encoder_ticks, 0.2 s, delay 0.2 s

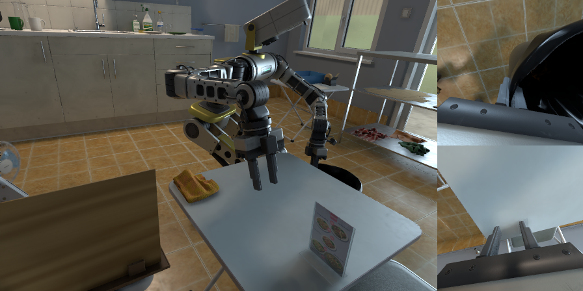R joints 83 98 -78 83 91 -77 14, 368 -626 676, 30 -7 -95, 46 88 8, 40. L joints 58 12 -90 87 56 -75 -67, 397 -28 429, 7 -10 -99, 57 -81 12, 6. Torso joints 88. Base. Camera 531 -1155 1012, -44 79 -41, 86 51 4
2990,3158,1161,2993,3079,1175,2208,40,2711,2187,1024,3037,2689,1189,1281,6,88,0,0,2048

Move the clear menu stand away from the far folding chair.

3013,2959,1226,2748,3016,1204,2160,40,2710,2191,1024,3044,2685,1195,1283,0,88,0,0,2048
